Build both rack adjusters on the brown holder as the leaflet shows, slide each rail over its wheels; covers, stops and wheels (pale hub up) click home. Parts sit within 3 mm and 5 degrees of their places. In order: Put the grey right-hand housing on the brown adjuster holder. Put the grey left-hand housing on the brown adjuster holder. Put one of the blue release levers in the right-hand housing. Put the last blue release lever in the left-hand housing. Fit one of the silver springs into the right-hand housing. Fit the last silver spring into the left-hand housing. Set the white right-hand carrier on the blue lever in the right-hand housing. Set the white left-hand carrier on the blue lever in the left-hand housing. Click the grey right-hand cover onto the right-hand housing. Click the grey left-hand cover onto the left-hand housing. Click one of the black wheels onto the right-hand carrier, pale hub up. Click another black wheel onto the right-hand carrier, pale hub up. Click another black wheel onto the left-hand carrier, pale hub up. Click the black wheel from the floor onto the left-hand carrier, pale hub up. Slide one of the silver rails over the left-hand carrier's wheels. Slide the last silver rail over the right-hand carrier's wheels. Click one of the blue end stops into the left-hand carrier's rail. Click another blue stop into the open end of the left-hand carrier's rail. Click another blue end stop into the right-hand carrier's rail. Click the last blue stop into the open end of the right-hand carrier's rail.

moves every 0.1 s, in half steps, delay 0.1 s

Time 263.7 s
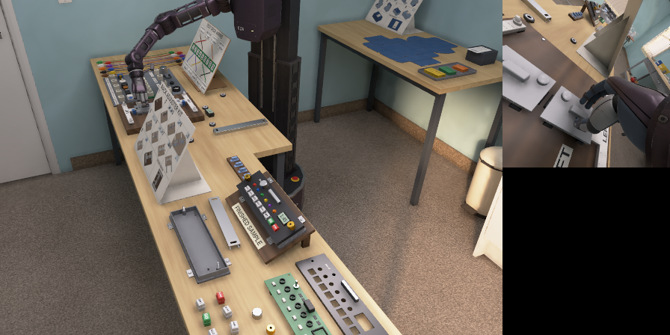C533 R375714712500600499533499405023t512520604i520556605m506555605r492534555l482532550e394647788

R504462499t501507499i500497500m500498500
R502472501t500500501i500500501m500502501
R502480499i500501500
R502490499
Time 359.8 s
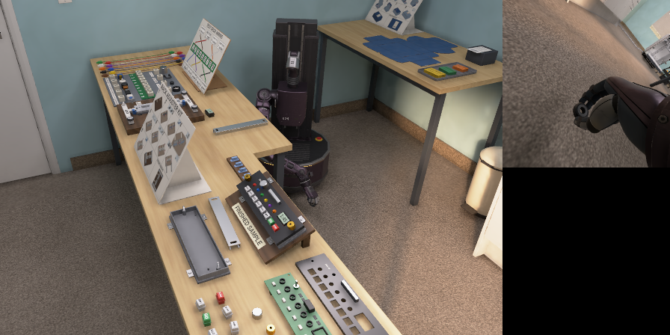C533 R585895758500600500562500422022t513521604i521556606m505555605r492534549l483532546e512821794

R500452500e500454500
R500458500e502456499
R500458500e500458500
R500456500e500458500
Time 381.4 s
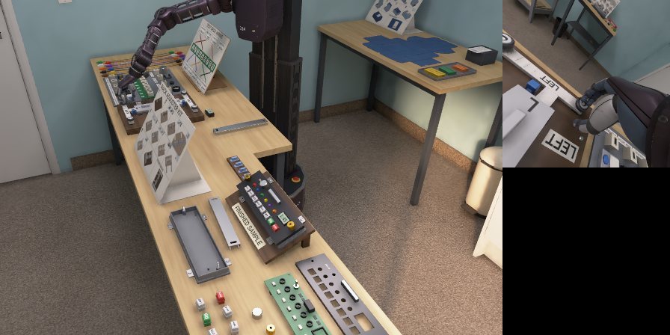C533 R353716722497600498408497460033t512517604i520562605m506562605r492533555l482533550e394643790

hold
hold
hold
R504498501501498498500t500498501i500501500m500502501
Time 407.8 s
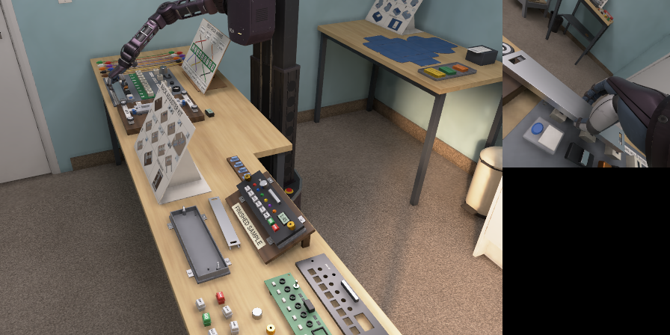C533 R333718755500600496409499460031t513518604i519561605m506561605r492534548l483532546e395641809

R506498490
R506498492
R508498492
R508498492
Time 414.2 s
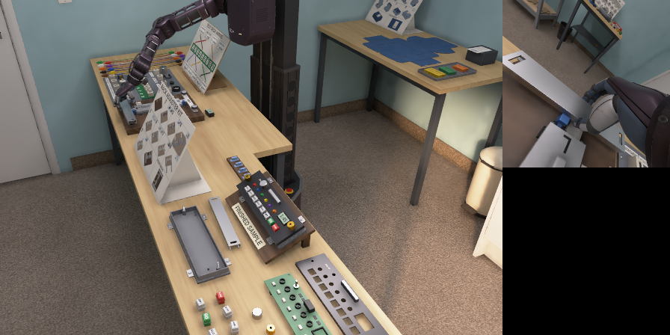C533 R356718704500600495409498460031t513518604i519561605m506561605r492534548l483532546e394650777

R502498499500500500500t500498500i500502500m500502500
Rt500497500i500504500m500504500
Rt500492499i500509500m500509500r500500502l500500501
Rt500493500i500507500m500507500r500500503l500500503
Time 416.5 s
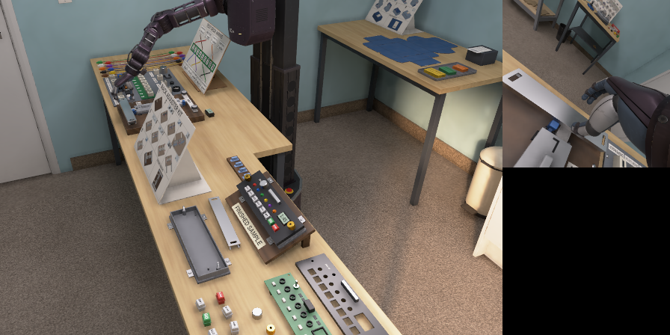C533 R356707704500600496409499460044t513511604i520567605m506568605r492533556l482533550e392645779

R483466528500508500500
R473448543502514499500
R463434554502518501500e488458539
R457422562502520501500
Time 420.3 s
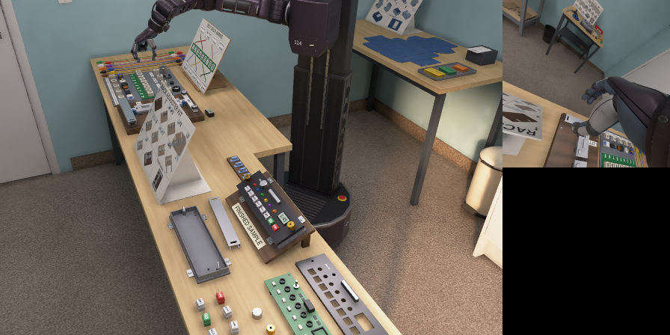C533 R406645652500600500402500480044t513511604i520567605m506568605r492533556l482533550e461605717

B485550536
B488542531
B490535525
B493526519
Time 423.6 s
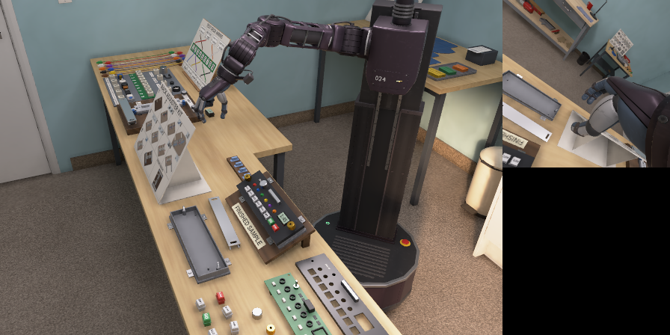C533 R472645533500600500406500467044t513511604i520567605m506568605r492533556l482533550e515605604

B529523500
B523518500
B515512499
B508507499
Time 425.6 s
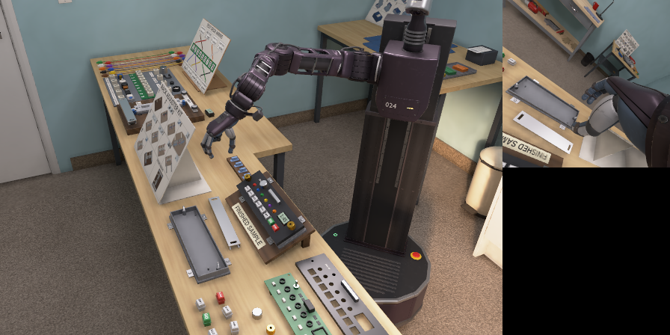C533 R477664517500600500406500467044t513511604i520567605m506568605r492533556l482533550e519624591

hold
hold
hold
hold
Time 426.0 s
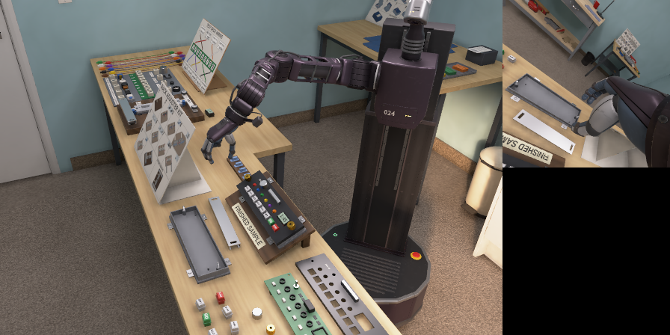C533 R477666517500600500406500467044t513511604i520567605m506568605r492533556l482533550e519626590

hold
R502520501
R504544499
R506568498
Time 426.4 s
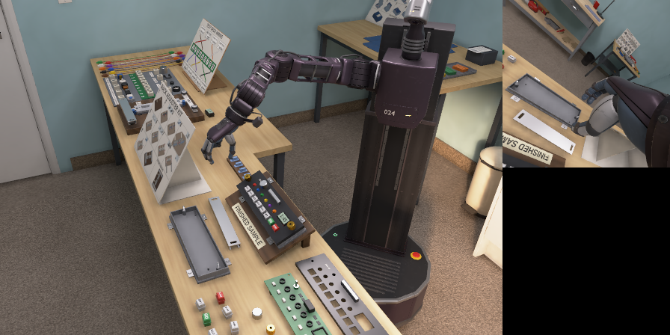C533 R477669517500600500406500467044t513511604i520567605m506568605r492533556l482533550e519628591

R507584496
R509598495
R509604495e500540492
R510604497e502536485
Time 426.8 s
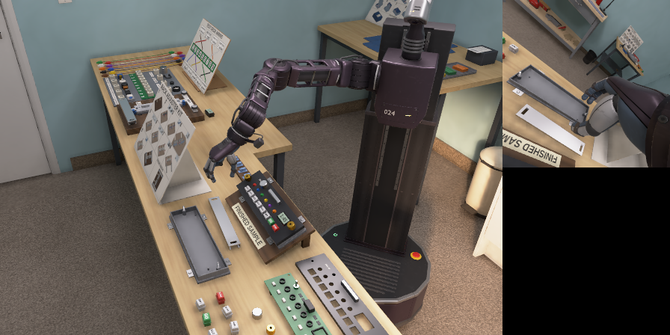C533 R478688516500600500406500467044t513511604i520567605m506568605r492533556l482533550e518636589

R508596498
R508586498
R505568496
R506552498
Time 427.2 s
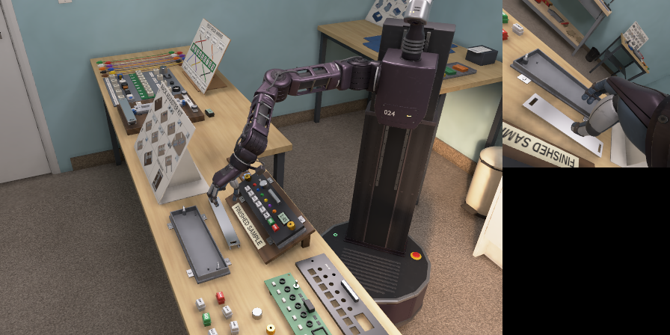C533 R479706515500600500406500467044t513511604i520567605m506568605r492533556l482533550e519642586

R506534498
R504518501
hold
hold
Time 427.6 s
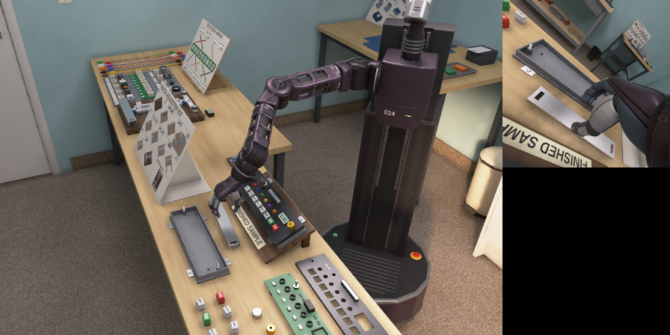C533 R479715515500600500406500467044t513511604i520567605m506568605r492533556l482533550e520647585

hold
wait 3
R499512502
R497530505
R499546504
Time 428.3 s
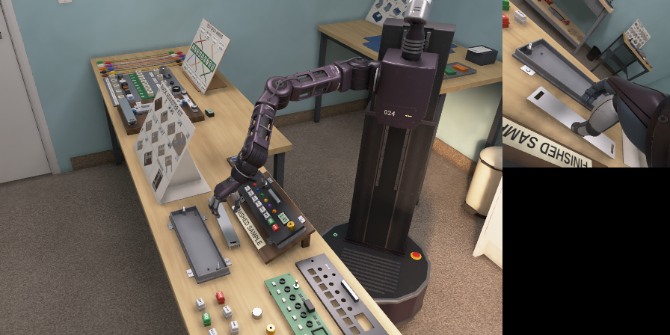C533 R479716515500600500405500467044t513511604i520567605m506568605r492533556l482533550e520649584

R501550504499500502500
R501534504
hold
hold
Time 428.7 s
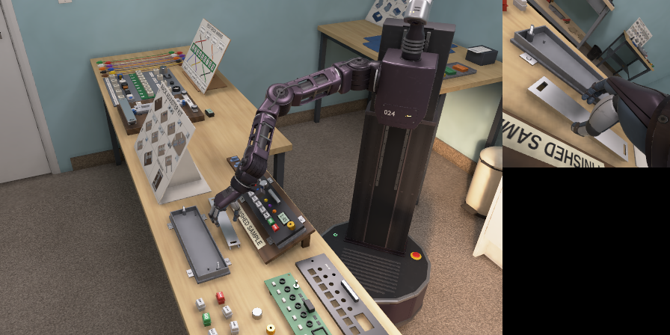C533 R478725516499600500406499467044t513511604i520567605m506568605r492533556l482533550e521653583

hold
R502500501
R502506499
R502510499
R502510501
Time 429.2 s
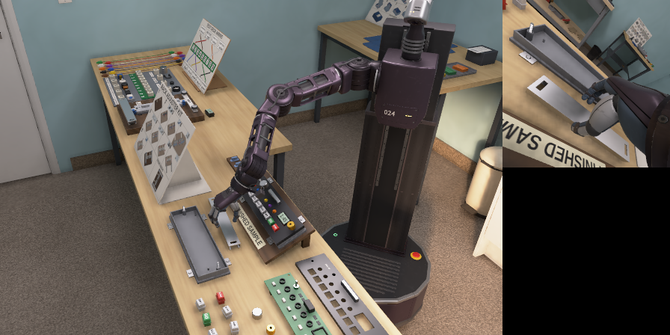C533 R478725516499600500406499467044t513511604i520567605m506568605r492533556l482533550e521653583

R502508501
R502508501
R502510501
R502510501
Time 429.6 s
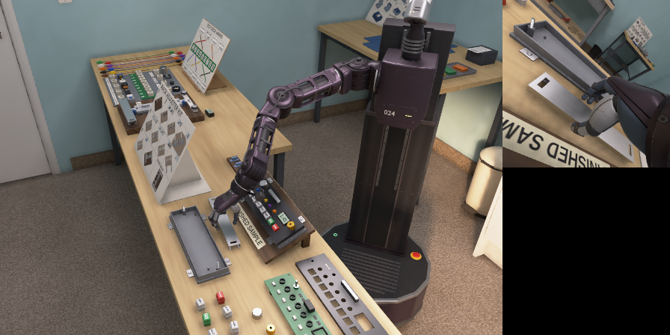C533 R478728516499600499406499467044t513511604i520567605m506568605r492533556l482533550e522655582

R502506501
hold
hold
Rt500505500i500495500m500495500
hold
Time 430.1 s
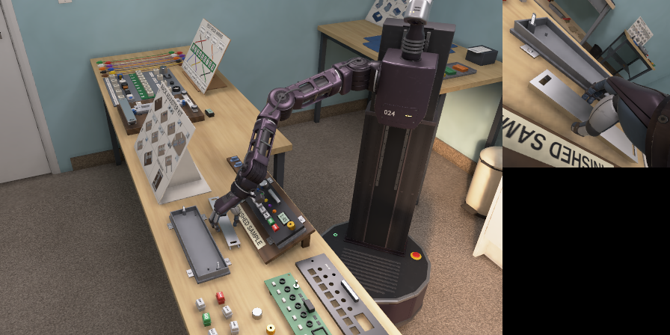C533 R478730516499600500406499467044t513511604i520567605m506568605r492533556l482533550e522656582

Rt500505500i500495500m500495500
Rt500504500i500494500m500495500
Rt500499500i500499500m500498500
Rt501515497i499493498m499493498r500500499l500500499
Rt503532490i498485496m499487495r500500497l500500498
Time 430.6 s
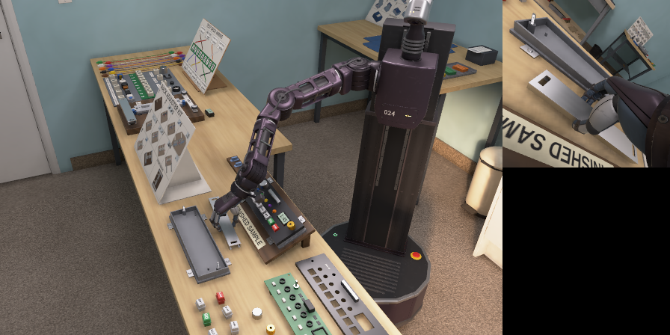C533 R478729516499600500406499467034t513515604i520561605m506562605r492533556l482533550e522656582

Rt505542481i497479493m499481492l501500498
Rr500500497l501500498
Rt505541481i498477493m499479492l501500498
Ri498476492m499479491r500500498l500500498
Rt504540481r500500498l500500498
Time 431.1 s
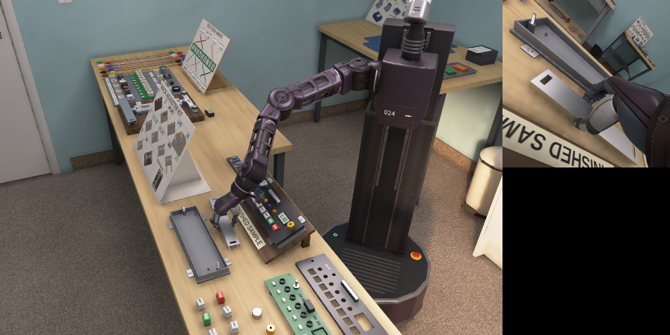C533 R478730516499600500406499467031t513518604i520561605m505561605r492533552l483533547e522656582

hold
Rr500500498l500501498
hold
Rr500501498l501499501
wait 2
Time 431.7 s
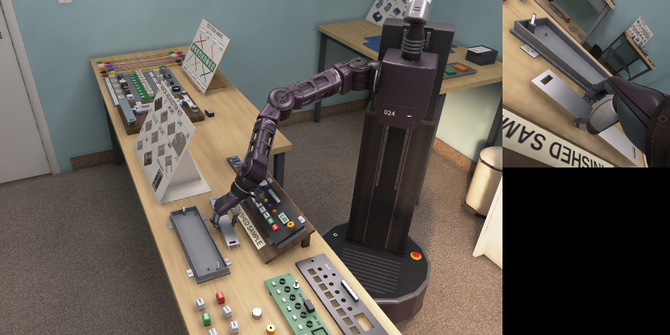C533 R478730516499600500406499467031t513518604i518561605m504561605r492534548l483532546e522656582

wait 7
R502474501e495482504
R504448501500498500500e489464511
R509418504502496499500
R519400509502490499500
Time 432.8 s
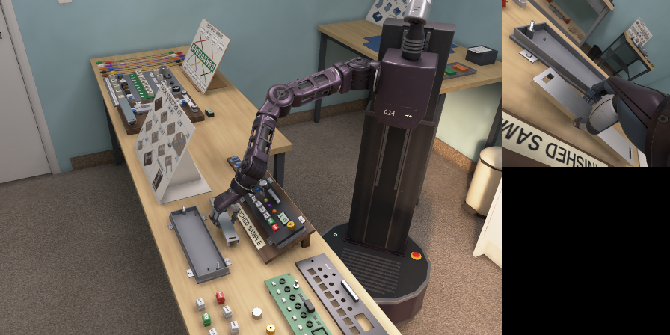C533 R478725516499600499406499467031t513518604i518561605m504561605r492534548l483532546e521652583

R536390519502480501500
R556390528502468501500
R572404536503458503500
R579424538505454503500e486464577
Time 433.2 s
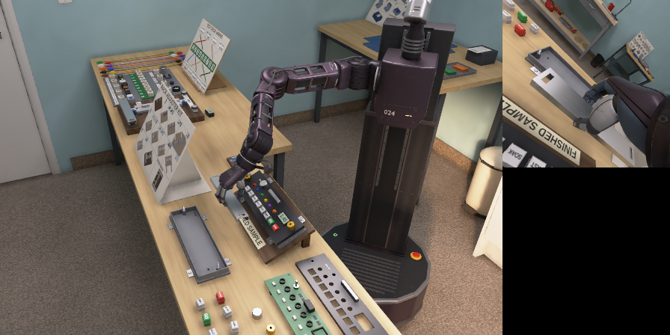C533 R485704519498600500411499454031t513518604i518561605m504561605r492534548l483532546e516641595

R574442535505456503500
R564458530504464501500
R550472521504472499500
R535480515502480499500
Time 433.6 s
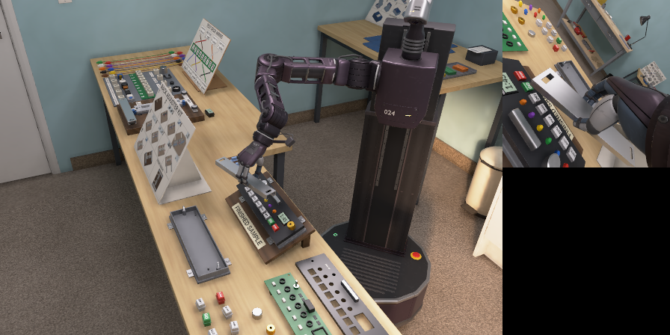C533 R501690527495600502430498428031t513518604i518561605m504561605r492534548l483532546e514635611

R519488507
R507494504500496500500
hold
hold
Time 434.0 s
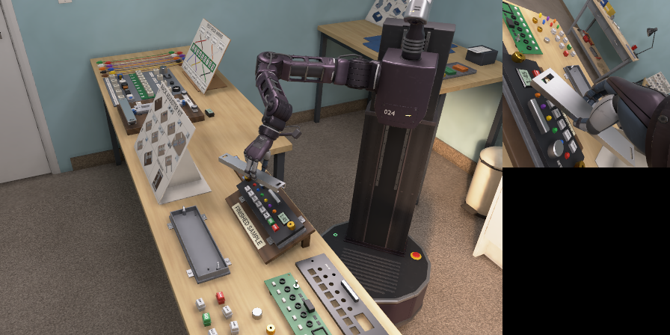C533 R504689529495600502435499424031t513518604i518561605m504561605r492534548l483532546e514636613

hold
B496496495
B490488488
B483480479
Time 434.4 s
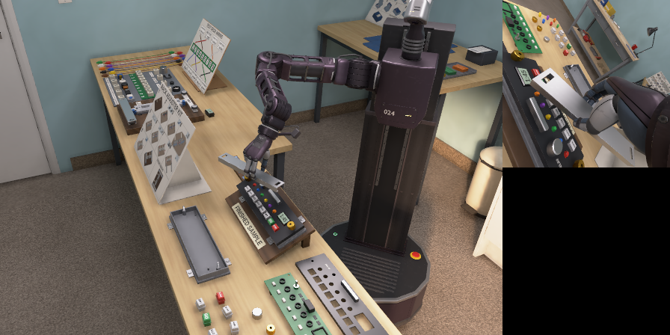C533 R501689532495600503434499425031t513518604i518561605m504561605r492534548l483532546e512636617

R498498509500500500500 B477473470
B470466462
B465460457
B460455451
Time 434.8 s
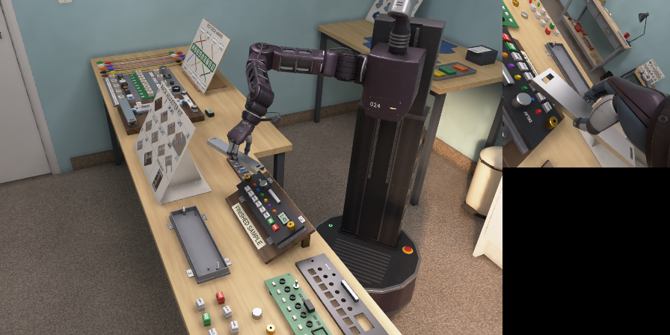C533 R485689564496600503427499432031t513518604i518561605m504561605r492534548l483532546e505636647

B457452447
B455451445
B454450444
B455450444
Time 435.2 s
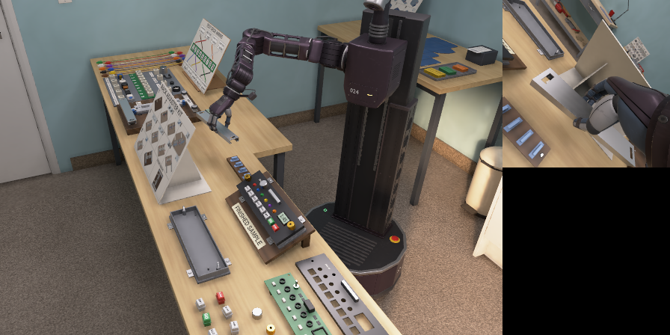C533 R467689615496600504416499445031t513518604i518561605m504561605r492534548l483532546e500635694

B457453447
B460456451
B464460456
B470466463
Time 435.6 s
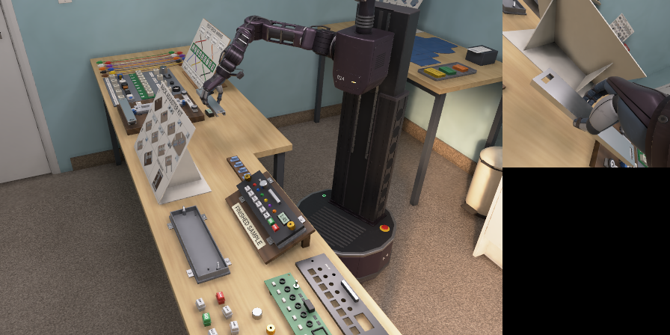C533 R458689664497600504409499458031t513518604i518561605m504561605r492534548l483532546e502635736

R503498495 B476472470
B483479478
B490488486
hold
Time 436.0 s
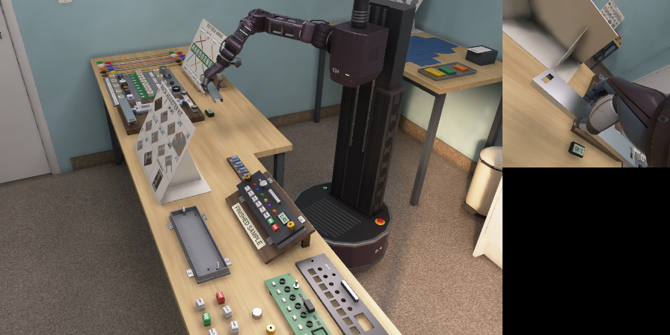C533 R457688688497600504407499464031t513518604i518561605m504561605r492534548l483532546e506635756

hold
hold
hold
hold
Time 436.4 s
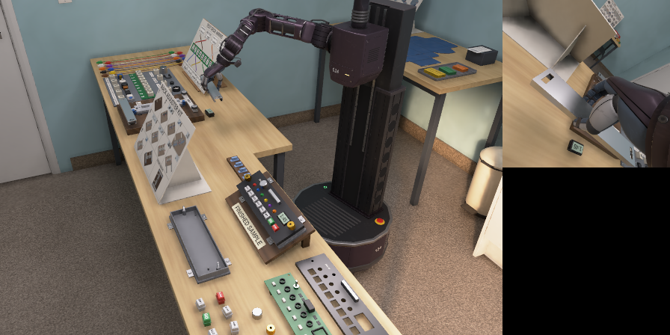C533 R456689687497600504407499465031t513518604i518561605m504561605r492534548l483532546e506635756

hold
hold
R487508499
R471520502500496500500
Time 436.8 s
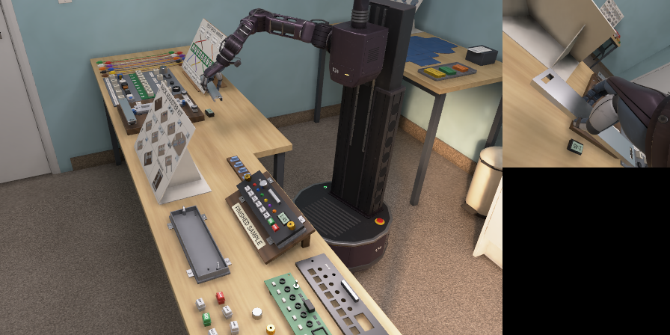C533 R455689687497600504406499465031t513518604i518561605m504561605r492534548l483532546e506636756

R454534505501494502500
R443542504501494502500
R437548503502494501500
R439552505502494501500
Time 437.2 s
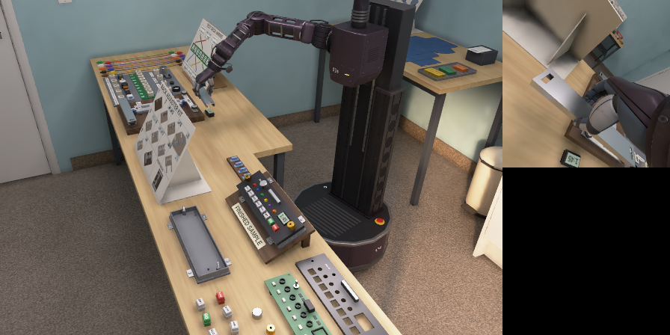C533 R444698688497600505408500461031t513518604i518561605m504561605r492534548l483532546e503638750

R453550503501496502500
R469548502499496502500
R486538502
R496528501501500502500
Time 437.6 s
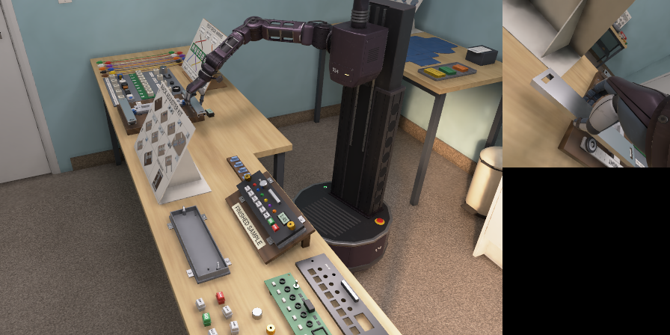C533 R436708689497600505409499458031t513518604i518561605m504561605r492534548l483532546e501642746

R502514499
hold
hold
hold
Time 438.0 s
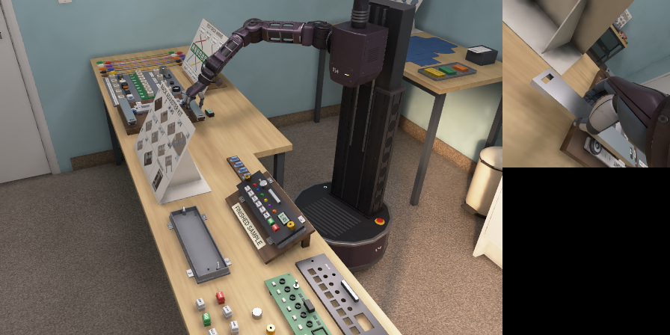C533 R436711689496600505409499458031t513518604i518561605m504561605r492534548l483532546e501644744

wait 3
R509498487
R520498474e495494491
R530500458e496492485
R536500450500500500500e494496479
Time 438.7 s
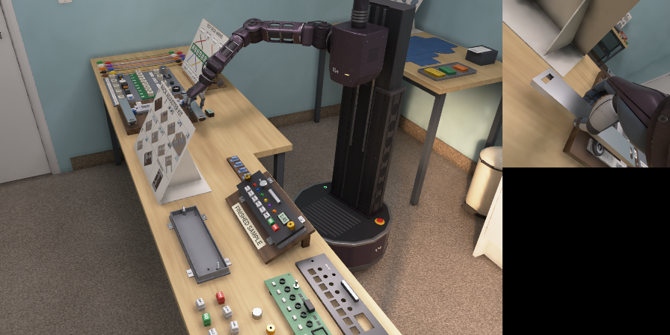C533 R438711686496600505409499458031t513518604i518561605m504561605r492534548l483532546e500643742

R542502441498498499500e492500473
R543502438
R540506441
R534512451
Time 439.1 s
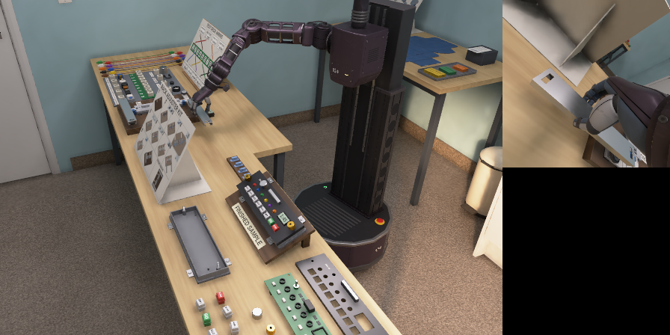C533 R446712673497600504409499458031t513518604i518561605m504561605r492534548l483532546e499643736

R523520471
R513524486
R505522496
R502512499
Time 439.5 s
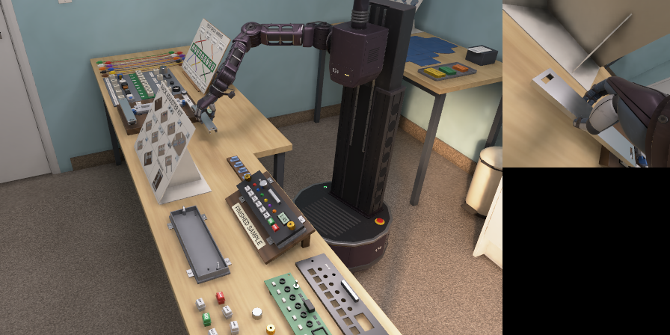C533 R450716668497600504409499458031t513518604i518561605m504561605r492534548l483532546e498646733

R502504501
hold
hold
hold
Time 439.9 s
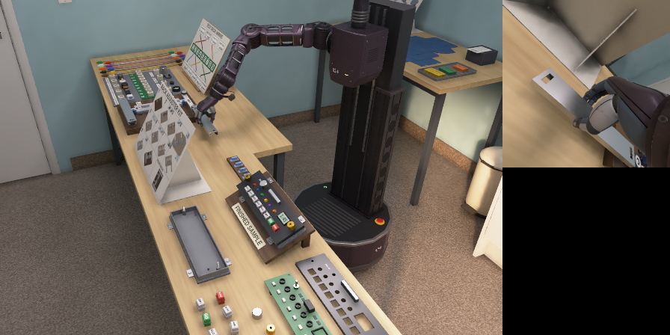C533 R450718668497600504410499457031t513518604i518561605m504561605r492534548l483532546e498646733

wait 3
R502498501500500500500
R500498506
R499498511
R499498511
R499498511499500498500
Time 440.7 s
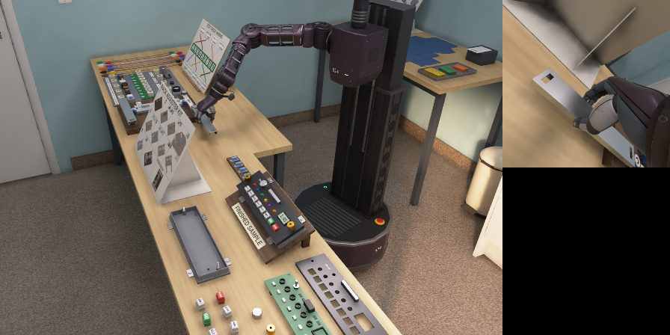C533 R449718669497600504409499457031t513518604i518561605m504561605r492534548l483532546e498646734

R497498511
R497496511
R497496511
R498498509
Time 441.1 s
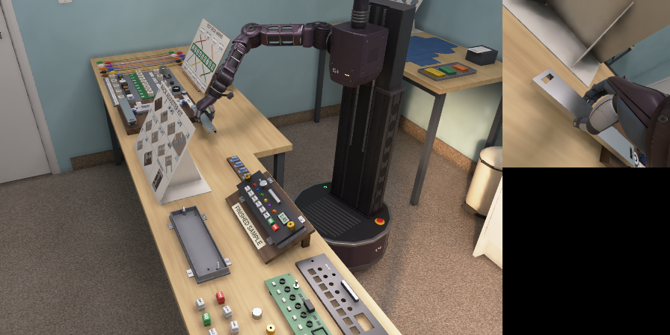C533 R449718671498600503409500457031t513518604i518561605m504561605r492534548l483532546e499646735

R499498511
R498498509
hold
hold
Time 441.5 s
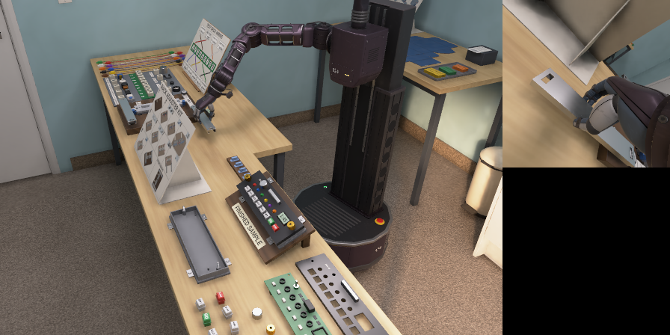C533 R448718674498600503409500458031t513518604i518561605m504561605r492534548l483532546e499646737

hold
R500498506
R498498515
R492498525
R488496532e502496516
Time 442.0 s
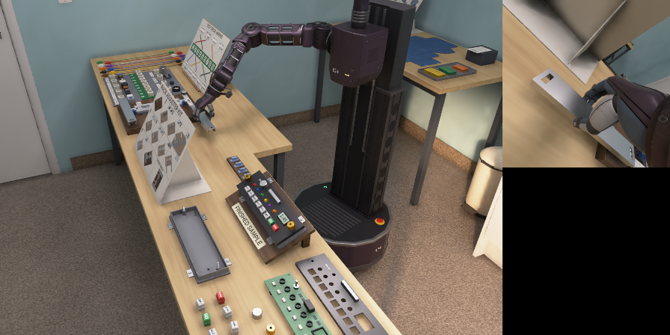C533 R447718676498600503410500457031t513518604i518561605m504561605r492534548l483532546e499646739

R484496540501500502500e507490525
R485498544
R484498546
R482498547
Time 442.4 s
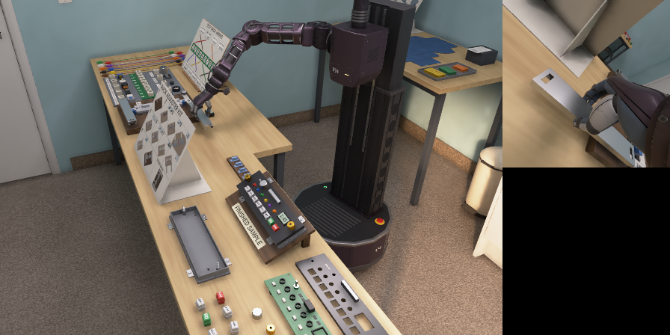C533 R443718684498600503410499457031t513518604i518561605m504561605r492534548l483532546e501645744

R482496547
R482498547
R482496547
R484498546
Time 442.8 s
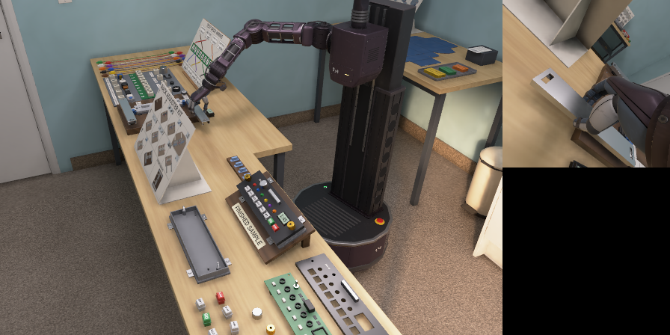C533 R439718694498600503410499457031t513518604i518561605m504561605r492534548l483532546e502646749

R484498546
R485498542
R487496537
R492496529
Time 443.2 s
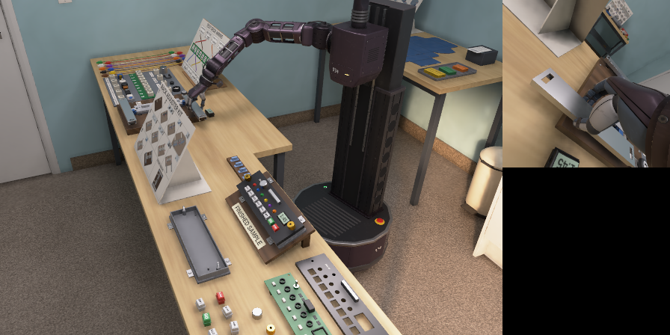C533 R435718702498600503410499457031t513518604i518561605m504561605r492534548l483532546e503646752

R494498522
R496498516
hold
hold
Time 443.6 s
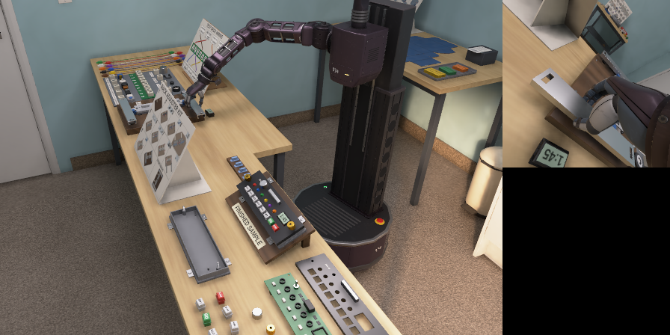C533 R434718708498600503410499457031t513518604i518561605m504561605r492534548l483532546e504646753

hold
hold
R502498499
R501498502
R500498506
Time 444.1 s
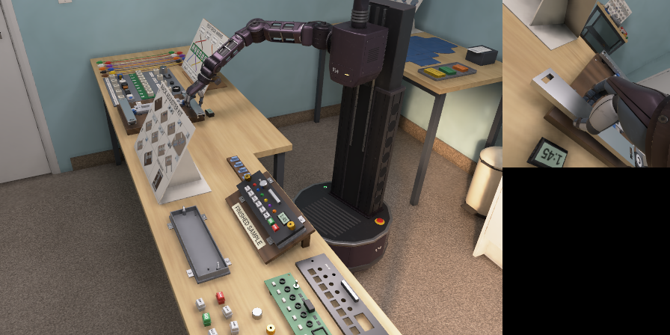C533 R433718708498600503410499457031t513518604i518561605m504561605r492534548l483532546e504646753

R498496509
R498496509
R498498509
R498498509
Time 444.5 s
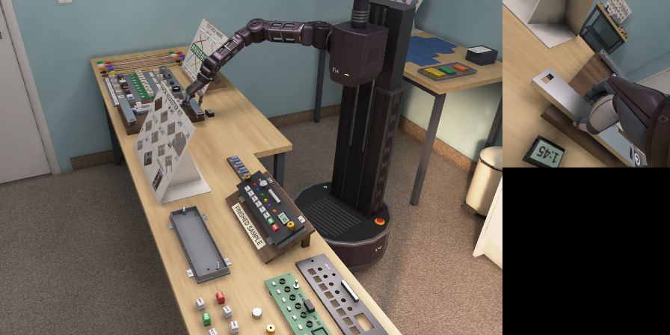C533 R433718710498600503410499457031t513518604i518561605m504561605r492534548l483532546e504646754

R498498509
R498496509e500494500
R498496509
R498496509
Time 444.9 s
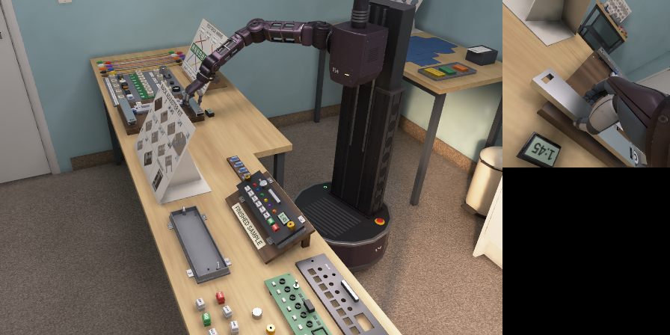C533 R431718712498600503409499458031t513518604i518561605m504561605r492534548l483532546e505646754

R500500508
R500498508
hold
R501498502
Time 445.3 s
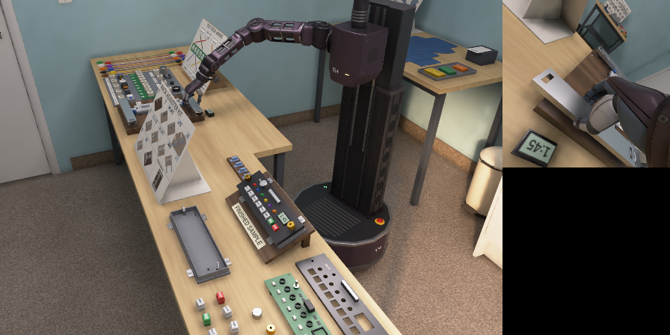C533 R431718713498600503410499457031t513518604i518561605m504561605r492534548l483532546e505646754

R502498499
hold
hold
hold
R502498506
